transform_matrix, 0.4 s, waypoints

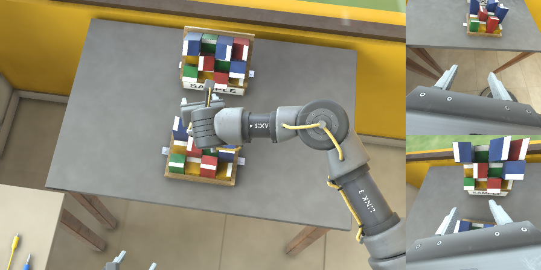R 739 -231 202, 63 -33 -70, -46 -89 0, 70. L 487 139 166, 39 -60 -70, -84 -54 0, 70. Base. Camera 278 87 1366, 30 -21 -93, -59 -81 0
right matrix: 0.627 -0.458 0.631 0.739 -0.322 -0.889 -0.325 -0.231 0.710 0.001 -0.704 0.202; gripper: 0.070
left matrix: 0.379 -0.840 0.389 0.487 -0.589 -0.543 -0.598 0.139 0.714 -0.002 -0.701 0.166; gripper: 0.070
base: 0.000 0.000 0.000

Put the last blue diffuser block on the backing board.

right matrix: 0.687 -0.180 0.704 0.730 -0.129 -0.984 -0.126 -0.289 0.715 -0.004 -0.699 0.204
left matrix: 0.379 -0.839 0.389 0.487 -0.589 -0.544 -0.598 0.140 0.713 -0.003 -0.701 0.166
